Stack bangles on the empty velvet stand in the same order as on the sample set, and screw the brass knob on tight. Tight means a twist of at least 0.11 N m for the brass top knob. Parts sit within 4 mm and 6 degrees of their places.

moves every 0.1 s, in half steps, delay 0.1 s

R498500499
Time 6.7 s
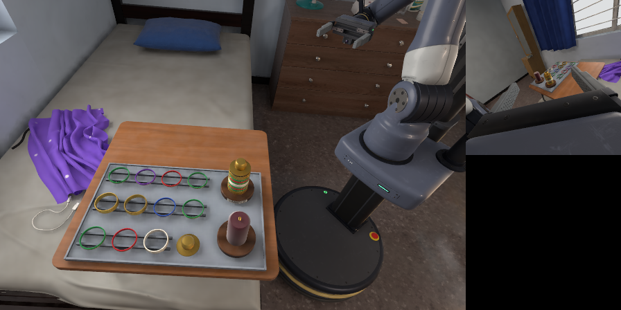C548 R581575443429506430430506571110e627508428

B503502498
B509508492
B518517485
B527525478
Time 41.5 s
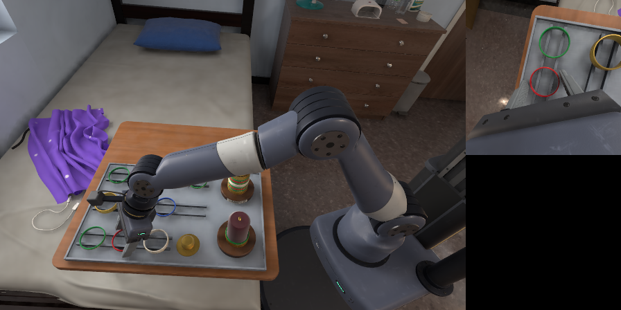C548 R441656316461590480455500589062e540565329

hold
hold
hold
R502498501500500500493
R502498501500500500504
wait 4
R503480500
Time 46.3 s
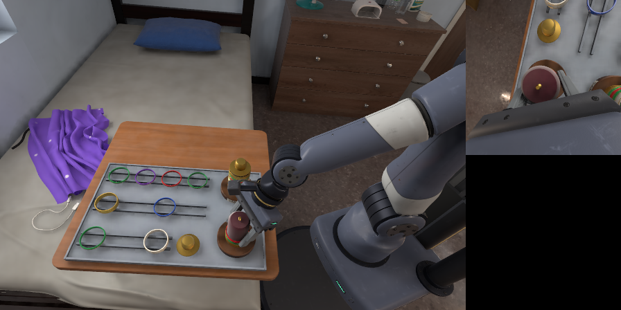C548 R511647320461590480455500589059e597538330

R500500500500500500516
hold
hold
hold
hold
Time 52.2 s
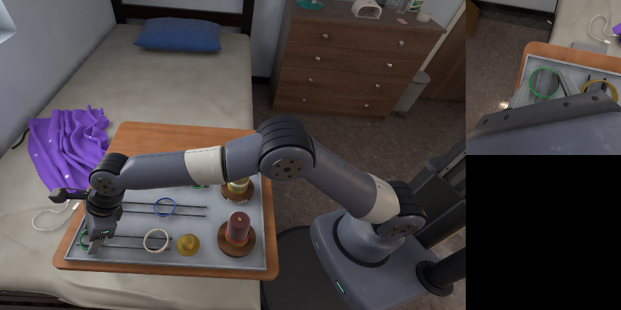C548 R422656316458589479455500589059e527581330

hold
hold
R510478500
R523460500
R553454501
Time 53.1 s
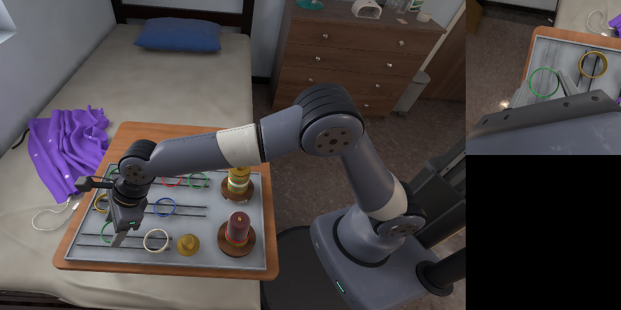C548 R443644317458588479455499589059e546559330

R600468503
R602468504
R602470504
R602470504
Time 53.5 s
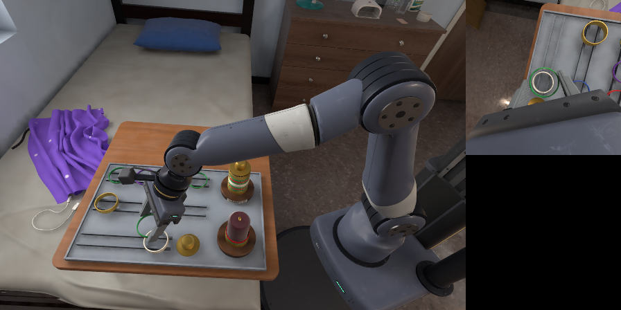C548 R465638318458588479455500589059e565547330

R599468505
R599468505
R600468503
R602468504
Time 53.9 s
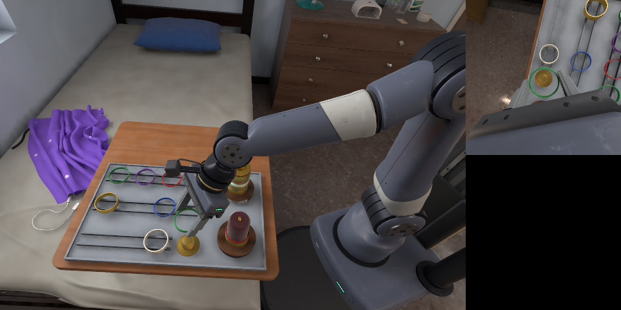C548 R486631318458588479455500589059e586540330

R599470505
R592474504
R582480504
R557496502
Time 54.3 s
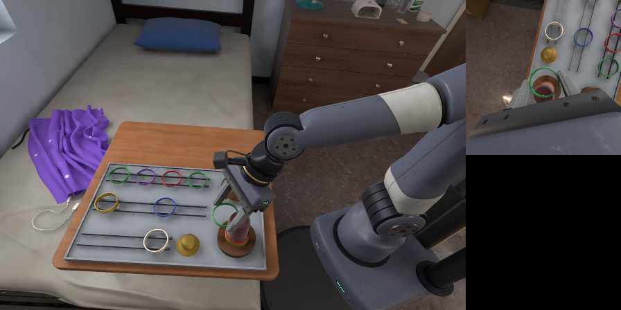C548 R506626319458588479455500589059e607538330

R532510502
R512512502
hold
R500500500
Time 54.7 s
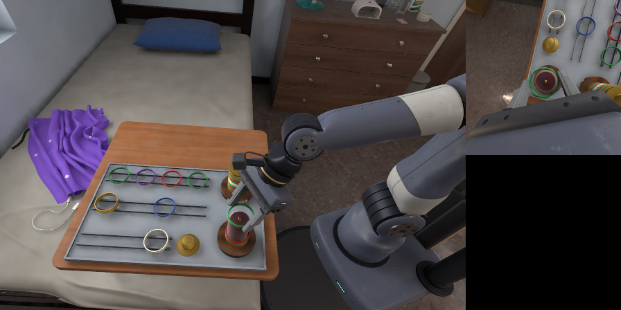C548 R511627320459589479455500589059e611538330

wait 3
R499500502
R497500500
hold
hold
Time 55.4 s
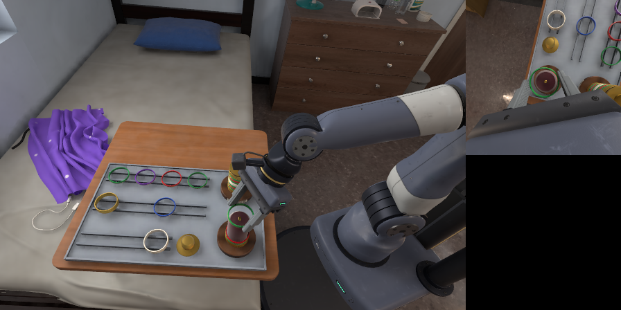C548 R510627319459589479455500589059e610538330

hold
R502516501
R502532501
R500542503
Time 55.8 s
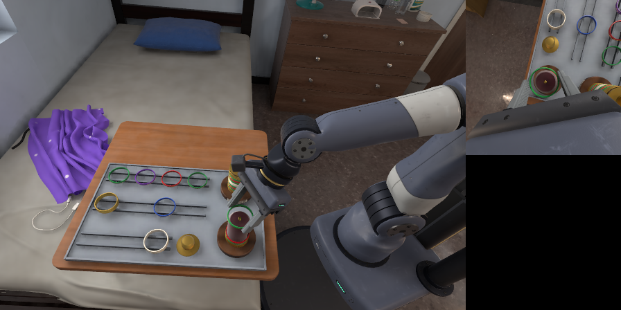C548 R510631319459589479455500589059e608538330

R500544503
R502550501
R500554500
R500544500
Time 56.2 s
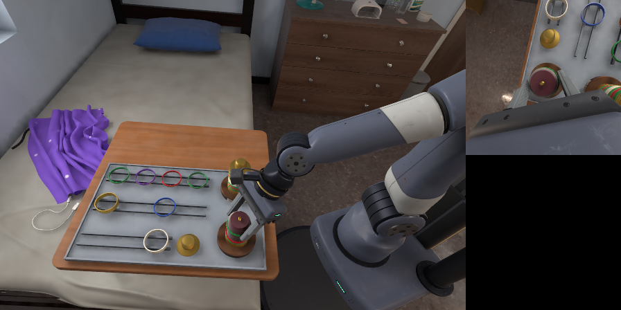C548 R510642320459589479455500589059e601538330

R502530501
R502514501
hold
hold
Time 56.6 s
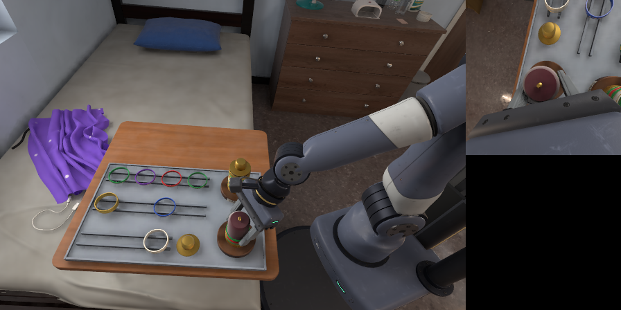C548 R510646320459589479455500589059e598538331

R500500500500500500516
hold
hold
hold
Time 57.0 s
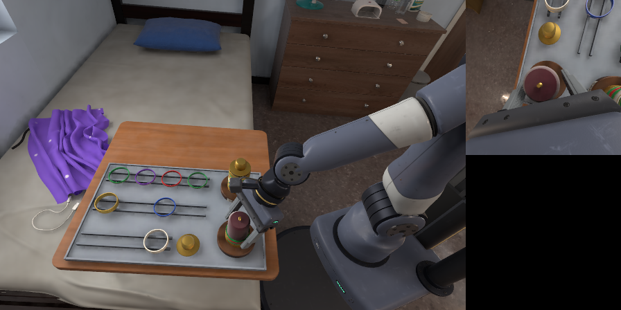C548 R510646320459589479455500589075e598538331

hold
hold
R500480500
R500456500
R497430500
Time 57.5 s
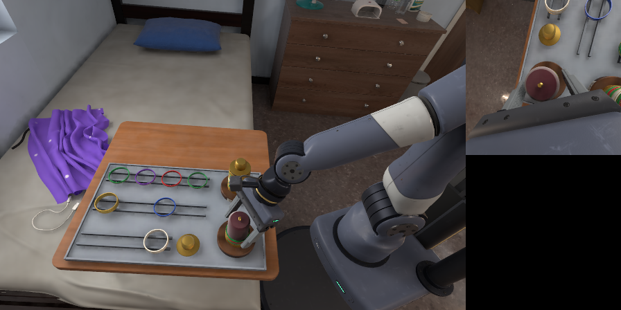C548 R510643320459589479455500589075e599538330

R487420500
R457446499501500498500
R426482497
R408514493500500497500
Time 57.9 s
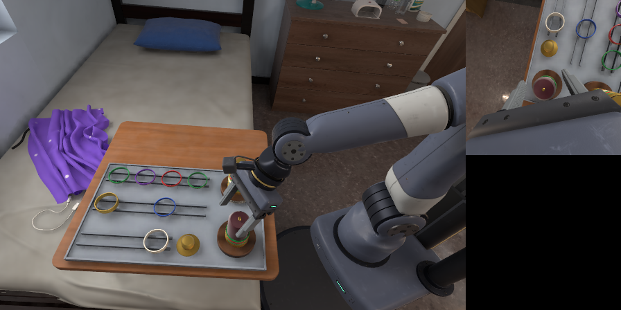C548 R502630319460589480455500589075e600538330

R407528492500500497500
R408534493501500498500
R407536495
R405536493500500500500
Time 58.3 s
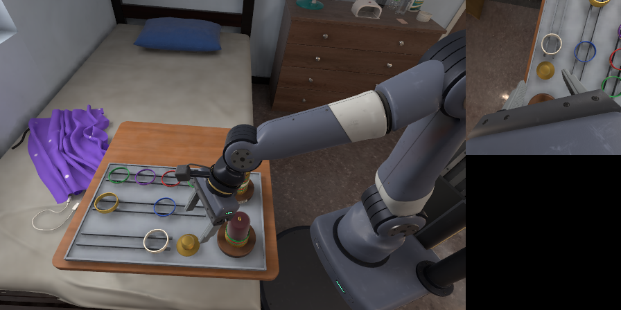C548 R481637317461590480455500589075e577542330

R409536492501500498500
R418536493
R430536495
R454532497
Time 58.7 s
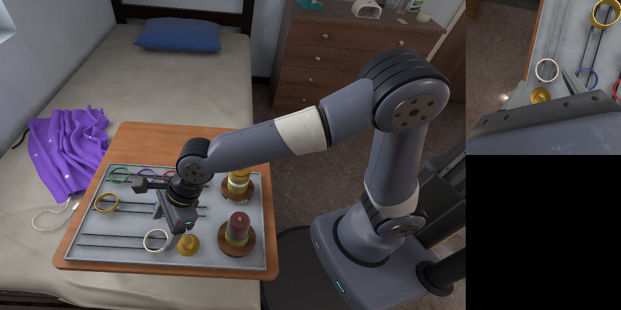C548 R463645316463591481455500589075e559550329

R477526500
R494514501
R500504500500500500500
hold
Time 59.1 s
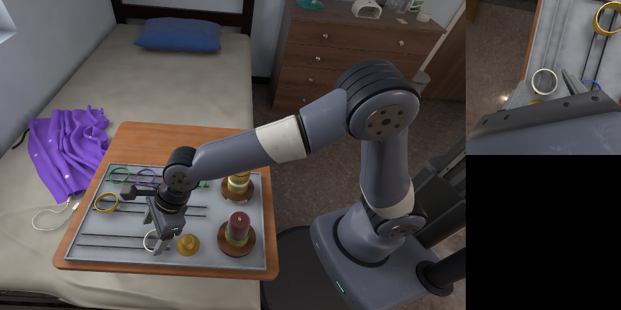C548 R460649316463591481455500589075e555553329

R502498501
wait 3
R504498501
hold
R502498501
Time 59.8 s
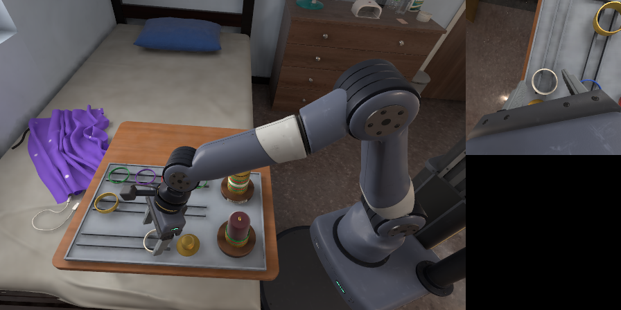C548 R460649316463591481455500589075e555552329

hold
hold
R503512500
R501524498
R501526498
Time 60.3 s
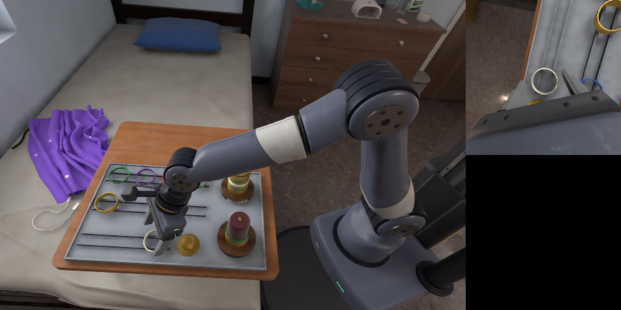C548 R460652316463591481455500589075e554553329

R501522498500500500495
R503514500
R502504501
hold
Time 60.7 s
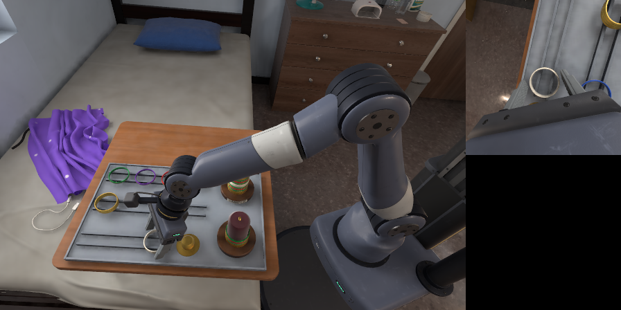C548 R460655315463591481455500589070e553554329

R502498501500502500492
hold
R500500500500500500492
hold
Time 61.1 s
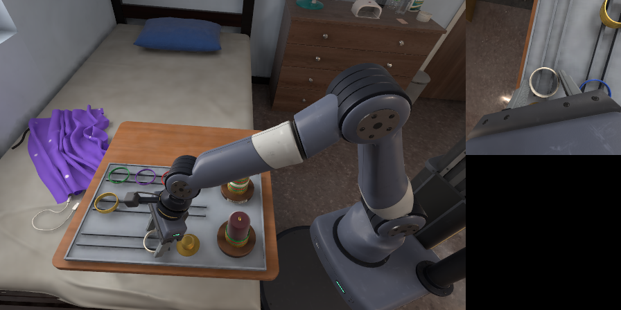C548 R460655315463591481455500589059e553554329

hold
hold
R502500501500500500493
R502500501500500500504
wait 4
R507478501
R519458502
R547444505
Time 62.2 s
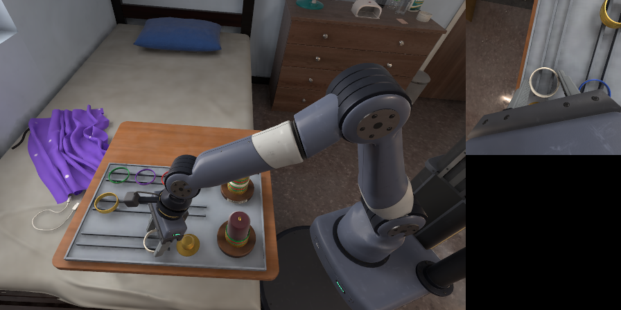C548 R461652315463591481455500589059e556552329

R575442506
R589440507
R591444508
R592442510500500500500
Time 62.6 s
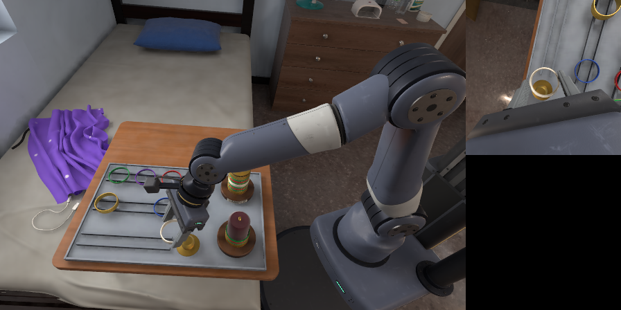C548 R477640317462591481455500589059e575543330

R593442508
R592444507
R592446507
R585460506
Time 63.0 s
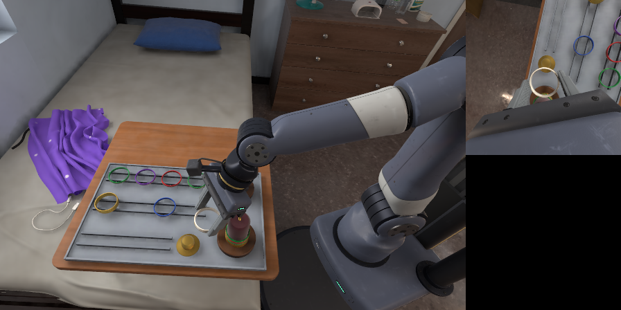C548 R497627318462590481455500589059e599538330

R576478507
R549502506
R522522502
R504520501
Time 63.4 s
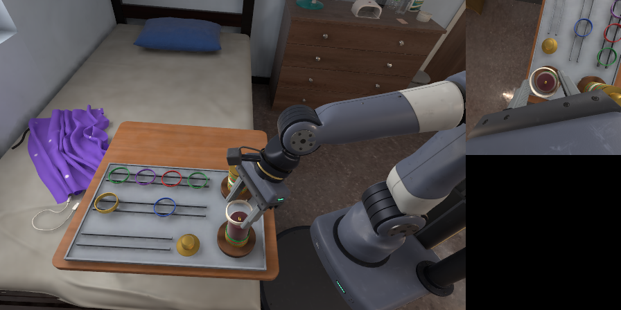C548 R510625320462590481455500589059e610538330

hold
R500500500
hold
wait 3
R497500500
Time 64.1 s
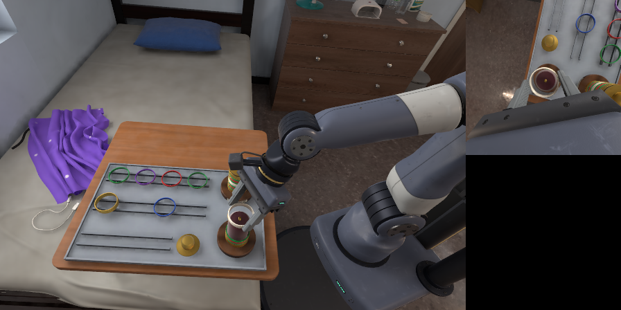C548 R511627320462591481455500589059e610538330

hold
hold
hold
R502516501
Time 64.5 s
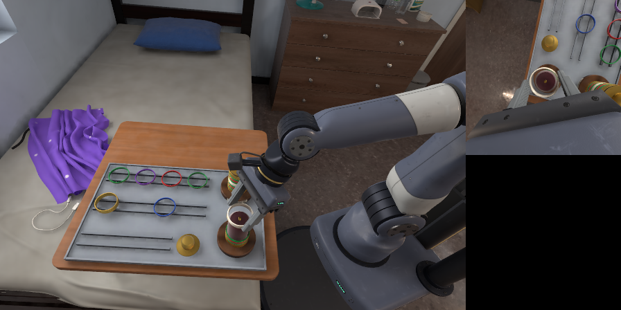C548 R510627319462591481455500589059e609538330

R502530501
R502538501
R502540501
R502546501
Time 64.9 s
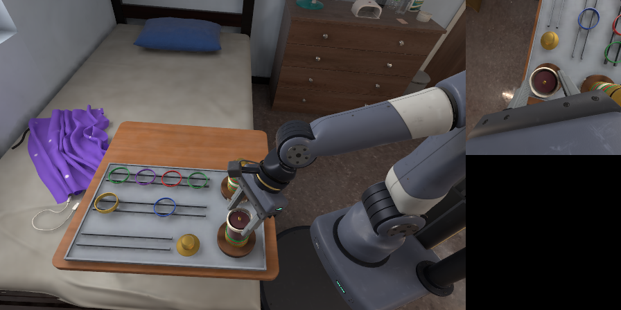C548 R510634320462591481455500589059e605538330

R500548500
R500540500
R502528501
R503514500
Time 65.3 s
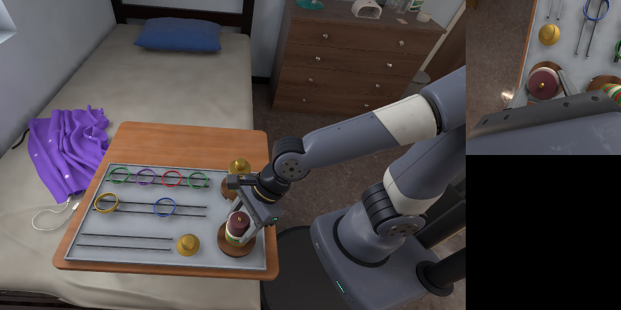C548 R510643320462591481455500589059e600538330

hold
hold
R502500501500498500516
hold
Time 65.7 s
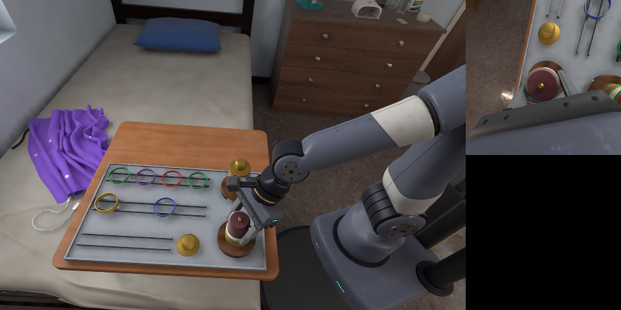C548 R511644320462591481455500589064e599538330

R500500500
hold
hold
hold
R500478500
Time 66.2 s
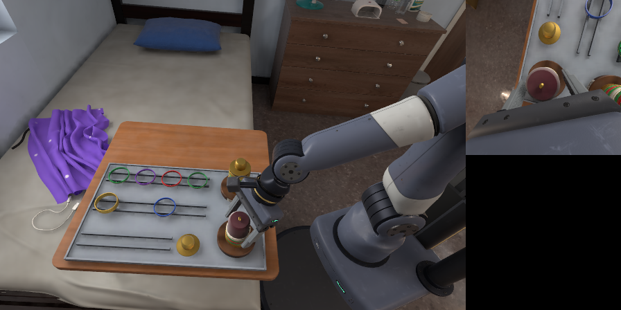C548 R511644320462591481455500589075e599538330

R499456502
R497430503
R488418508500502500500
R460440522500506500500
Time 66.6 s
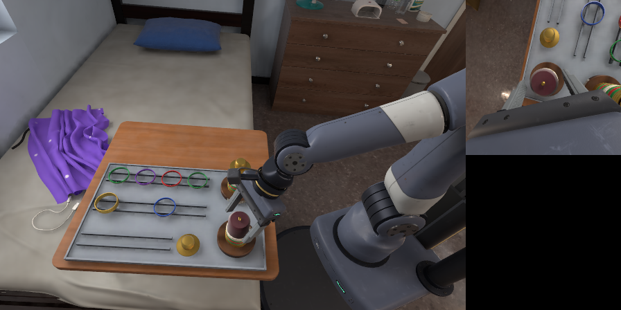C548 R510632320462590481455500589075e607538330

R430476536500508500500
R415504545500510500500
R411520547499510502500
R414526546500510503500
